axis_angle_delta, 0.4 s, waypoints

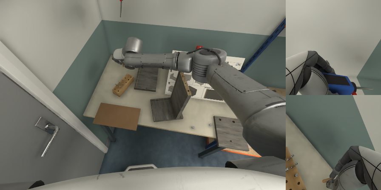R 777 64 994, 40 -15 -91, 34 94 0, 0, tips 17 44 135, 17 64 135, 7 47 73, -11 45 65. L 810 14 1397, 27 60 -75, -96 21 -18, 35, tips 14 -24 133, 22 -75 136, 6 -75 136, -12 -71 131. Base. Head -5 56. Camera 130 -7 1584, 55 -5 -83, -9 -100 0

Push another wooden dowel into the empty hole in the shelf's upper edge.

right position: 0.1 0.1 0.0; thumb: 0.0 0.3 -0.1; index: 0.0 -0.3 -0.1; middle: 0.0 0.0 0.0; ring: 0.0 0.0 0.0
left position: 0.0 0.0 0.1; rotation: 0.74 0.67 -0.11 0.1; gripper: 2.0; thumb: 1.4 -6.0 -3.5; index: 0.0 3.6 -1.5; middle: -0.1 2.0 -0.8; ring: 0.1 0.8 -0.2
base: 0.0 0.0 0.0
